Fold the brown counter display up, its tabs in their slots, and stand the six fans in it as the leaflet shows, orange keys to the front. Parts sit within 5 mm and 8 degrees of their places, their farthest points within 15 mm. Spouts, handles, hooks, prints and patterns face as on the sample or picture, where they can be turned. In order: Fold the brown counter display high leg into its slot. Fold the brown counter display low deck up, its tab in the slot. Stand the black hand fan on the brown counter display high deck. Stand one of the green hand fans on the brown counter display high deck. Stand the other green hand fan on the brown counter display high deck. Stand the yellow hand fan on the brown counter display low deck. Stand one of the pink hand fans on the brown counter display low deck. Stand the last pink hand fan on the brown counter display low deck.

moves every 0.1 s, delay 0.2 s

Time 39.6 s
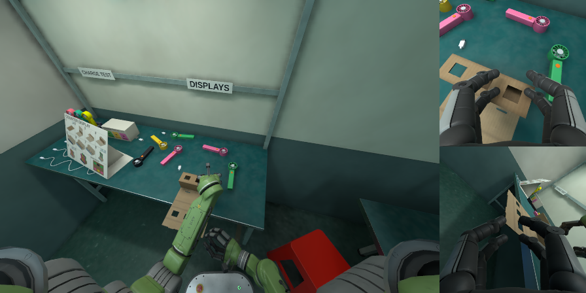C544 R487689294415518550516419557020t519482647i518518646m482518647r482483646e565638203 L486668358492573568599500511045t518530647i518469647m482469647r482530647e456650254

R486501506 Lr500507501
R482500507
R482501507
R485500506497500500500
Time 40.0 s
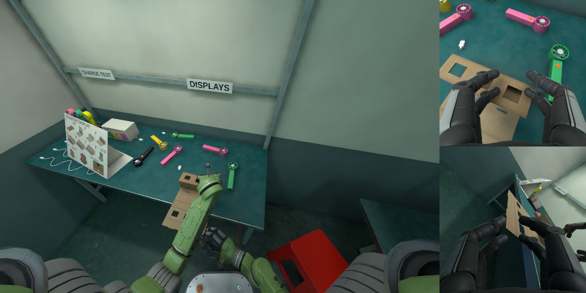C544 R481690296416518550517419556020t519482647i518518646m482518647r482483646e570640209 L486668358492573568599500511045t518530647i518469647m482469647r482530646e456650253

R493499506491500502500
R499499506485500504500
R502499507480500505500
R502499507478500506500
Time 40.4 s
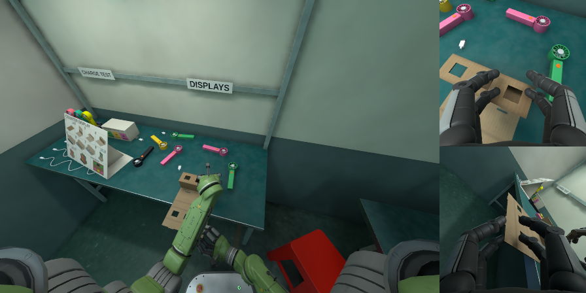C544 R477689298415520549518424563020t519482647i518518646m482518647r482483646e569641212 L486668358492573568599500511045t518530647i518469647m482469646r482530646e456650253

R502498508478500506500 Lr500507503
R501498507479500506500
R501497507480500506500
R501496506480500505500
